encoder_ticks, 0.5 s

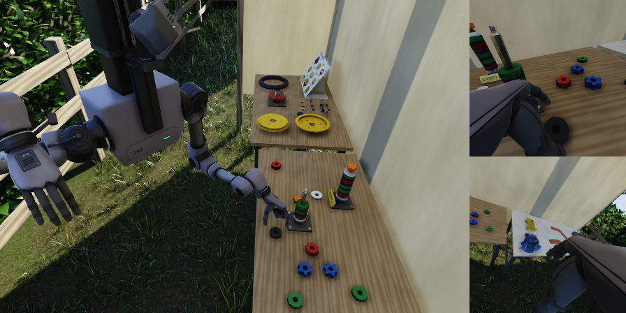R joints 50 98 125 -76 96 -145, 288 -346 1393, 0 0 -100, 100 0 0, 96, tips 15 -12 123, 26 105 124, 5 106 125, -16 106 122, -40 102 103. L joints -11 5 110 -6 -58 59, 455 304 879, 29 -35 -89, -71 -70 4, 52, tips 15 -1 124, 25 -92 126, 5 -43 74, -11 -40 66, -27 -38 59. Torso joints 541. Base. Camera 883 -375 1867, -56 55 -62, 70 71 0
2618,3161,3474,1182,3143,400,96,15,-12,123,26,105,124,5,106,125,-16,106,122,-40,102,103,1925,2106,3297,1977,1389,2715,52,15,-1,124,25,-92,126,5,-43,74,-11,-40,66,-27,-38,59,541,0,0,2048

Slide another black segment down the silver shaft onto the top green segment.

2619,3160,3474,1182,3144,401,96,15,-12,123,26,105,124,5,106,125,-16,106,122,-40,102,103,1938,2101,3265,1981,1410,2701,52,15,-1,124,25,-92,126,5,-44,73,-11,-40,66,-27,-38,59,541,0,0,2048
